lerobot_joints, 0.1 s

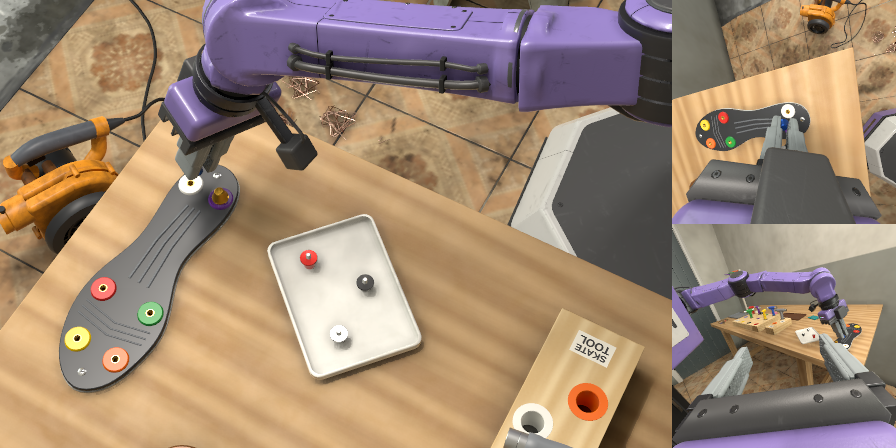R joints 154 82 13 110 26 -69 94, 459 -230 976, 15 99 -7, 99 -15 0, 94. L joints 97 1 66 42 87 71 125, 706 17 825, 32 -12 -94, -92 -28 -28, 11. Torso joints 627. Camera 757 623 1738, -14 -47 -87, -94 35 -3
{"right_j1.pos": 154.5, "right_j2.pos": 81.6, "right_j3.pos": 12.8, "right_j4.pos": 110.2, "right_j5.pos": 26.1, "right_j6.pos": -69.1, "right_j7.pos": 94.3, "right_grip.pos": 100, "left_j1.pos": 97.4, "left_j2.pos": 0.7, "left_j3.pos": 65.6, "left_j4.pos": 41.9, "left_j5.pos": 87.2, "left_j6.pos": 71.0, "left_j7.pos": 125.2, "left_grip.pos": 12, "t1.pos": 627.4}

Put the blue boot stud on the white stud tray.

{"right_j1.pos": 154.6, "right_j2.pos": 81.8, "right_j3.pos": 12.7, "right_j4.pos": 110.2, "right_j5.pos": 25.9, "right_j6.pos": -69.1, "right_j7.pos": 94.4, "right_grip.pos": 100, "left_j1.pos": 103.8, "left_j2.pos": 13.9, "left_j3.pos": 64.2, "left_j4.pos": 65.2, "left_j5.pos": 83.2, "left_j6.pos": 65.9, "left_j7.pos": 138.0, "left_grip.pos": 0, "t1.pos": 627.4}
